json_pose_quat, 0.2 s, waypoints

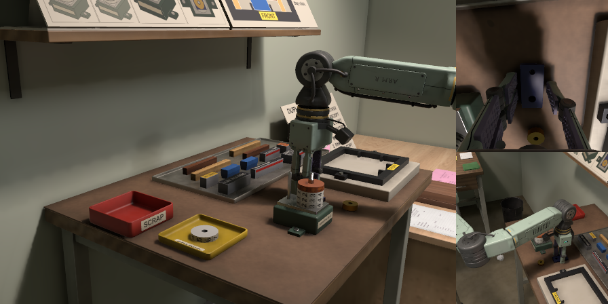R 684 -259 21, 0 0 -100, -3 -100 0, 42. Camera 260 530 348, 60 -75 -27, -78 -63 1
{"arm": {"position": [0.684, -0.259, 0.021], "rotation": [0.001, -1.000, 0.014, -0.001], "gripper": 0.042}}

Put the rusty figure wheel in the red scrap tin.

{"arm": {"position": [0.684, -0.260, 0.021], "rotation": [0.000, -1.000, 0.013, -0.001]}}
